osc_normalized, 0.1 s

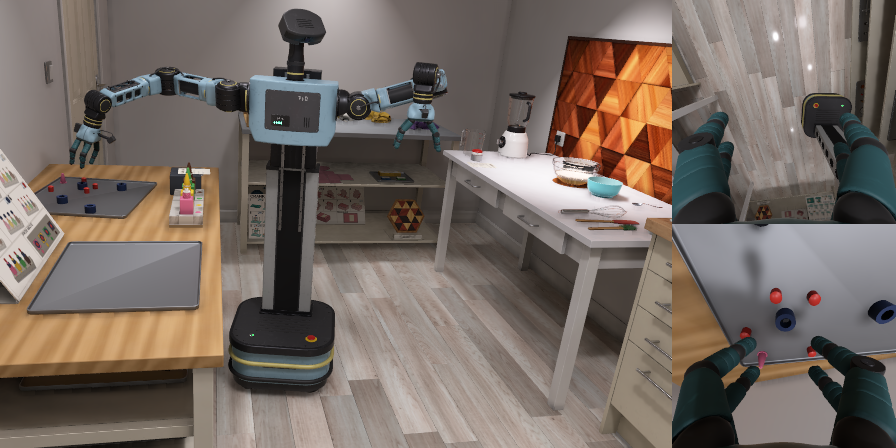R 207 -727 946, 3 -30 -95, 100 -4 4, 56, tips 18 -36 131, 19 36 131, -19 36 131, -19 -36 131. L 388 419 1124, 0 0 -100, 0 -100 0, 112, tips 19 66 131, 19 -66 131, -19 -66 131, -19 66 131. Base. Camera 2204 143 1482, -94 2 -33, 0 100 7

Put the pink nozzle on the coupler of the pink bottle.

[-0.051, -0.121, -0.029, -0.014, 0.008, 0.036, -0.01, 0.000, 0.000, 0.000, 0.000, 0.000, 0.000, 0.000, 0.000, 0.000, 0.000, 0.000, 0.000, 0.000, -0.002, 0.001, 0.000, 0.000, 0.000, -1.00, 0.000, 0.000, 0.000, 0.000, 0.000, 0.000, 0.000, 0.000, 0.000, 0.000, 0.000, 0.000, 0.000, 0.000, 0.000]
